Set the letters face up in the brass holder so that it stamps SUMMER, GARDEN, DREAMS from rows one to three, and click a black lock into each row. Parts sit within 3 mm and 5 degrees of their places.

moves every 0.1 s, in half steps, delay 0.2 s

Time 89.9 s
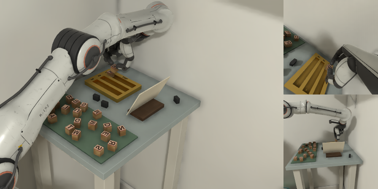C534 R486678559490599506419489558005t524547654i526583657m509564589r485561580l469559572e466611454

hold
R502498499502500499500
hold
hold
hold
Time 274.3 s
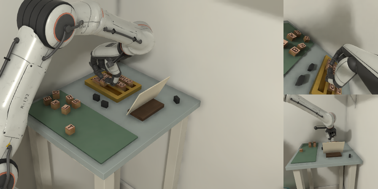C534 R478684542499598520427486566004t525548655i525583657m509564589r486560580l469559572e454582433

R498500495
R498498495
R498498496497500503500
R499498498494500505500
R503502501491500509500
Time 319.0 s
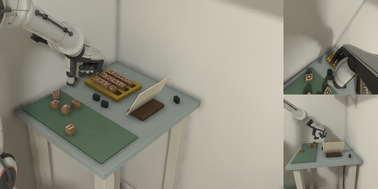C534 R454676528489598514537491592011t525544655i525589657m509562606r486557594l470555585e428564402

R444512477500478511500
R452516480500480511500
R463518486501484508500
R476516491500490504500
R489514494
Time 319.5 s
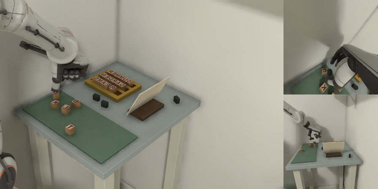C534 R439679523480597512520492598011t525544655i525589657m509562606r486557594l470555585e428564400

R497508497
hold
hold
hold
hold
hold
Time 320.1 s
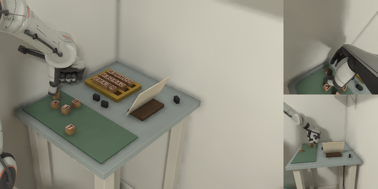C534 R437682522478597511517493598011t525544655i525589657m509562606r486557594l470555585e428564401

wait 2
R501504497
R501508497501500502500
R501514497
R499516498
R498518496
R498516496
R501512497
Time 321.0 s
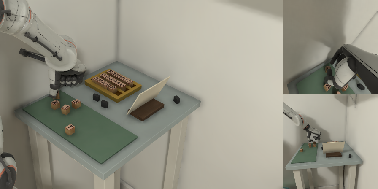C534 R437685522477597511517493598011t525544655i525589657m509562606r486557594l470555585e428564403

R502506499
hold
hold
hold
Rt500503500i500496500
Rt499505500i500494500
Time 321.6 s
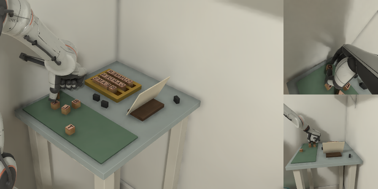C534 R437688522477597511517493598011t525543655i525589657m509562606r486557594l470555585e429565405

hold
R499500498500498500500t500504500i501494499
Ri501494499
R502500499t500498500i500499499
Rt500500499i500497498m500500498r500500499l500500499
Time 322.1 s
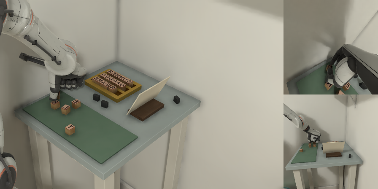C534 R436688522477597511516493598004t524548655i525584657m509562606r486557594l470555585e429565405

Rt500503498i501496497m500499495r500500496l501500496
hold
R499498498t500505498i501495498m500500495r500500496l501501496
Rm500500495r500500496l501501496
Rr500500496
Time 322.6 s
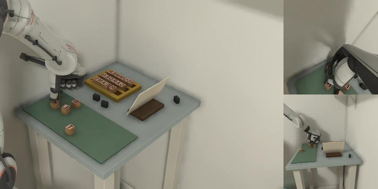C534 R437688522477597510516493598004t525547654i526583657m509561601r486557591l470555582e429565405

Rm500500496r500501496l500501497
Rm500500496r500501496l500501497
R501490497
R501480497m500501496r499501496l500501497
R502466499
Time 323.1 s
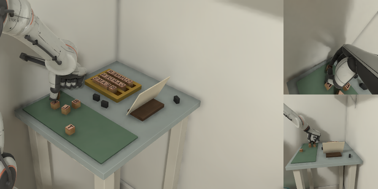C534 R437688522477597510516493598004t524547654i526583657m509561595r486558585l470557576e429565405

R502456499500498500500t500504499r499501497l500501498
R511456491500482500500t500503499i500497499m500501500r500502500l500501500
R523466483500466500500t500502499m500501503r500501502l501500502
R533476481498454501500t500503499m500500504r500500503l501499503
R534486478498446501500
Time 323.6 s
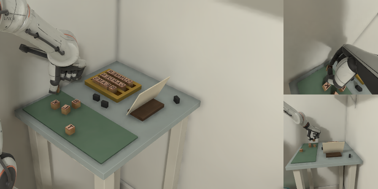C534 R437680521477597510511493599004t524547655i526582657m509562591r486559581l469559573e428564400

R536492477498444501500t501504498m500500501
R536494477499444503500i501496498m500501499r500501499l500500499
R536496477497444503500t501505498m500501497r500501498l500501498
R536498477496444502500i501495498m500501497r500501497
R533498476498444501500m500501497r499501497l500501498
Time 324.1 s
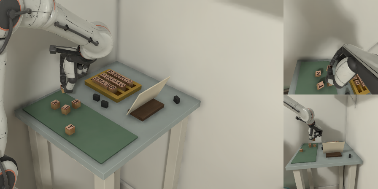C534 R446676515476597498463493593004t525547654i525583657m509563594r486559584l469558576e436566409

R533500476498444501500r499502498
R533502476498444501500
R533504476496444502500
R531504475496444500500
R531506475497444499500
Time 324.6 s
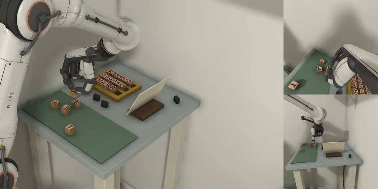C534 R455676508482597486422495562005t525547655i526582657m509564590r485561580l469559573e446573422

R531508475498444501500
R529510476496444502500
R526512480496450500500
R522514481497458499500
R517514484497468499500
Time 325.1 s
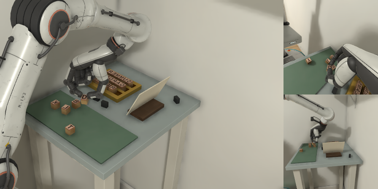C534 R464677501492597478401496515005t525547655i526582657m509564590r485561580l469559573e452581433

R510514489497476499500
R506512493498486501500
R503510497498494501500
R501506497t500504498i500496498m500500499r500500499
Rt500503499i500497499m500499501r500499501l501500501
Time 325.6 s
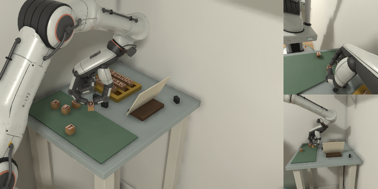C534 R469681498499597476401497488005t525547655i526582657m509564590r485561580l469559573e453586438

Rt500502499m500499503r500499503l501499502
Rm500499505r500498504l501499503
Rm500499504r500499503l501499503
hold
hold
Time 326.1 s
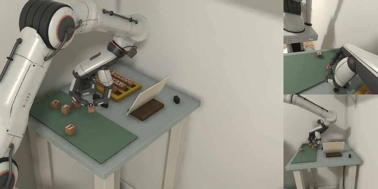C534 R469682498500597476401496487005t525547655i525582657m509563593r486560583l469558575e453586439

R499504498502498499500m500500502r500500501l501499501
R499510498
R500516500
R502518499
R501516497
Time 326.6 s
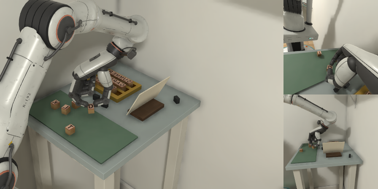C534 R469684498500597476401497486004t525547655i525582657m509562596r486559585l470557577e453586439

R499514498
R499510498502500499500
hold
R501500497
hold
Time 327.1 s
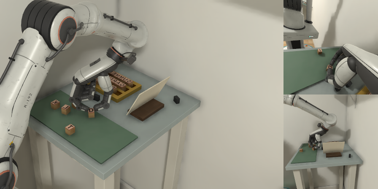C534 R469688498500597476401497487004t525547655i525582657m509562596r486559585l470557577e454588441

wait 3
Ri500498499
Rt500501500i500499500
Rt500499500i500501500
Rt500498500i500502500
Rt500497500i500503500
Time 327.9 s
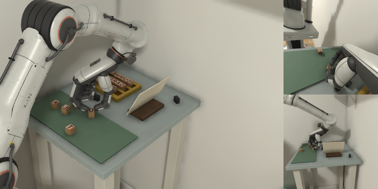C534 R469688498500597477401497486004t525547655i525582657m509562596r486559585l470557577e454587440

Ri499505500m500500503r500499503l500500502
Rt500501500r500500503
Ri500502499m500500503r500500503l500500504
Rm500500503r500500503
Rm499500503r500500503
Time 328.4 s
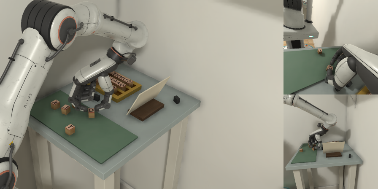C534 R469688498500597477401497486009t524544655i525587657m509562599r486558588l469557579e454587440

Rm499500503r500500503l501500502
Rm500500503r500499502
Rm500500503r500499502l501499502
hold
R499490498r500499501
R499478498m500500501l500500501
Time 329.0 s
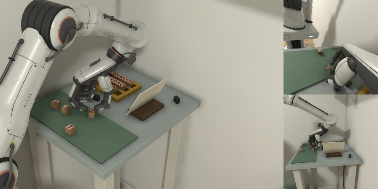C534 R469688498501597477401497486008t525546655i525588656m509562604r486558593l470556584e454587440

R499462498500504500500
R501454497500510500500
R503452497502524499500
R503458497503538501500
R502466495505550502500
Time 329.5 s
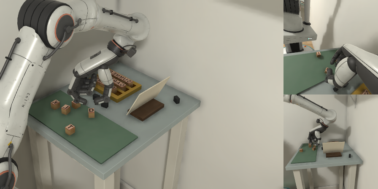C534 R469680498499597477400498492008t525546655i525588656m509561605r486557594l469556585e453585438

R504474494504556500500
R504480494506558499500
R503482497506558499500
R502484495506558499500
R502488495507558497500
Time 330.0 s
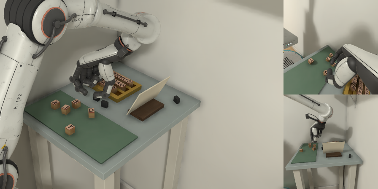C534 R469672497489598483409497541008t525546655i525588656m509561605r486557594l469556585e451576425

R502490495506558495500
R499490494506558495500
R499492494506558495500
R499494494505558496500
R500496496505558496500
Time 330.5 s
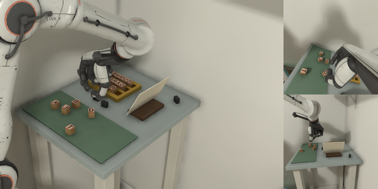C534 R470670497485599494443496582008t525546655i525588656m509562605r486557594l469556585e442567408

R500498496504558494500
R498498495503556492500
R498498495503556492500
R498500496501554493500
R498500496501550493500
